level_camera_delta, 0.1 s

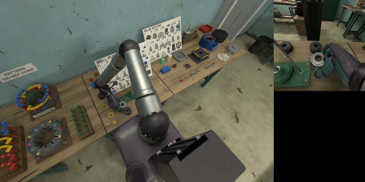R -112 820 341, 50 86 10, 19 0 -98, 32, tips 15 15 111, 15 81 112, 6 43 70, -10 40 63, -21 39 57. Base. Head -31 60. Camera 834, 0 87 50, 100 0 0

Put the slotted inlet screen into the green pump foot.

R501500500500500500485t501510498i502489497m500500498r500500498l501501498 B500500500
